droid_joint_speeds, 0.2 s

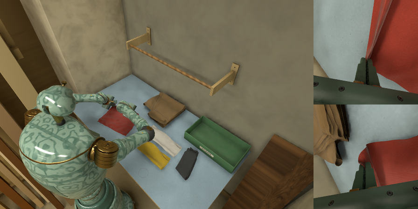R joints 67 15 -78 88 60 -98 19, 572 -37 71, 55 -1 -84, -83 14 -54, 2. L joints 69 37 -81 96 61 -82 -2, 586 181 58, 55 2 -84, -84 2 -55, 3. Torso joints 351. Base. Camera -230 -671 1158, 62 34 -70, 45 -89 -2

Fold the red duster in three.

[-0.14, 0.04, -0.11, 0.13, -0.23, 0.06, 0.06, 0.96, -0.14, 0.06, -0.07, 0.13, -0.28, 0.06, 0.07, 1.00, 0.000, 0.000, 0.000, 0.00]
